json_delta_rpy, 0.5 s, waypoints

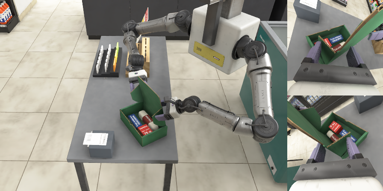R 453 -150 180, 47 71 -53, 68 -67 -30, 61. L 478 49 179, 49 -72 -49, -72 -65 24, 74. Base. Camera 1161 752 1108, -48 -59 -65, -77 63 0

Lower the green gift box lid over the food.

{"right": {"position": {"x": 25.7, "y": 11.2, "z": -13.7}, "rotation": {"roll": 5.0, "pitch": 8.9, "yaw": -6.5}}, "left": {"position": {"x": 23.5, "y": -16.7, "z": -13.9}, "rotation": {"roll": -4.6, "pitch": 7.2, "yaw": 4.6}}, "base": {"forward": 0.2, "left": 0.2, "turn_left": 0.0}}
